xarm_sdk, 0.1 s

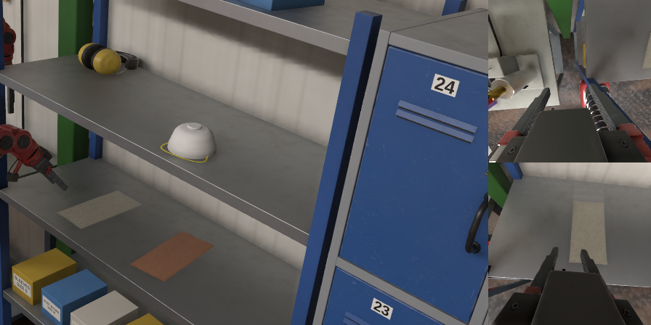R 596 25 101, 61 0 -79, -1 -100 0, 44. L 622 357 236, 0 0 -100, 0 -100 0, 80. Camera -446 -1409 1057, 73 53 -43, 63 -76 13
right.set_servo_cartesian([596.3, 25.1, 101.0, -180.0, -37.6, -0.4])
right.set_gripper_position(471)
left.set_servo_cartesian([622.3, 356.7, 235.9, 179.9, 0.1, 0.0])
left.set_gripper_position(850)

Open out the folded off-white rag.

right.set_servo_cartesian([605.4, 24.2, 91.8, -181.9, -37.5, 0.8])
right.set_gripper_position(418)
left.set_servo_cartesian([622.2, 356.7, 235.9, 179.9, 0.1, 0.0])
